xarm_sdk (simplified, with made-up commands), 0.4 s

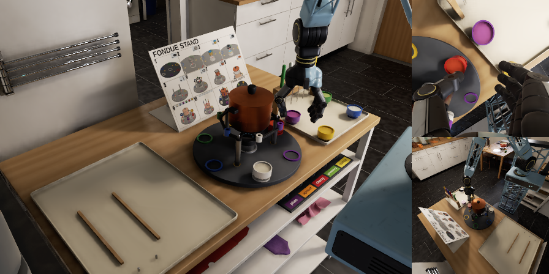R 534 -352 103, -2 -3 -100, -79 -62 3, 75, tips 0 -49 176, 30 47 178, 0 49 178, -30 47 178. Camera 71 637 727, 55 -61 -57, -74 -67 0
arm.set_servo_cartesian([534.2, -352.3, 103.4, 178.2, -0.8, -51.8])
arm.set_gripper_position(417)
arm.move_thumb(0.0, -48.8, 175.8)
arm.move_index(30.3, 47.1, 178.2)
arm.move_middle(0.0, 49.2, 178.3)
arm.move_ring(-30.3, 47.0, 178.2)

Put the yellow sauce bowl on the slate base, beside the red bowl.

arm.set_servo_cartesian([476.2, -391.6, 107.2, 178.2, -0.5, -12.8])
arm.set_gripper_position(413)
arm.move_thumb(0.0, -49.3, 175.8)
arm.move_index(30.3, 47.5, 178.2)
arm.move_middle(0.0, 48.5, 178.4)
arm.move_ring(-30.3, 47.5, 178.2)
